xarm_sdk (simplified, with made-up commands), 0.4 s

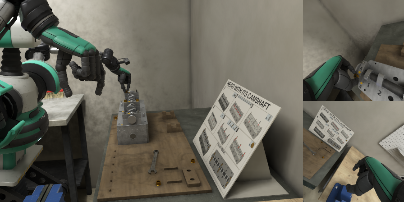R 347 -347 1215, 0 0 -100, 100 1 0, 30, tips 15 16 125, 15 78 126, 6 44 74, -10 40 66, -22 39 59. L 401 563 1014, 3 4 -100, -56 -83 -5, 6, tips 17 -32 124, 16 -60 125, 6 -45 62, -10 -43 56, -22 -43 50. Base. Camera 461 -944 1341, 5 97 -26, 100 -6 -5
right.set_servo_cartesian([347.4, -346.8, 1215.2, 180.0, 0.2, 90.4])
right.set_gripper_position(268)
right.move_thumb(14.7, 15.5, 124.6)
right.move_index(15.0, 77.8, 125.7)
right.move_middle(6.2, 43.7, 73.9)
right.move_ring(-9.8, 40.2, 65.8)
right.move_little(-21.5, 39.2, 59.5)
left.set_servo_cartesian([401.4, 563.4, 1013.5, -177.0, -0.3, -34.0])
left.set_gripper_position(49)
left.move_thumb(16.6, -32.0, 124.0)
left.move_index(15.6, -60.0, 125.1)
left.move_middle(6.2, -45.2, 62.1)
left.move_ring(-10.3, -42.7, 55.9)
left.move_little(-22.2, -42.6, 50.4)
base.move(0.0, 0.0, 0.0)

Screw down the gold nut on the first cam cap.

right.set_servo_cartesian([347.7, -346.6, 1215.3, 180.0, 0.2, 90.5])
right.set_gripper_position(269)
right.move_thumb(14.7, 15.6, 124.6)
right.move_middle(6.1, 44.0, 74.1)
right.move_ring(-9.8, 40.2, 66.0)
right.move_little(-21.4, 39.3, 59.5)
left.set_servo_cartesian([401.1, 563.4, 1013.8, -177.1, 0.0, 1.0])
left.set_gripper_position(47)
left.move_thumb(16.5, -32.1, 124.0)
left.move_index(15.1, -58.8, 124.8)
left.move_middle(6.1, -44.8, 62.7)
left.move_ring(-10.5, -42.9, 55.8)
left.move_little(-21.8, -42.8, 50.5)
base.move(-0.1, 0.0, 0.0)
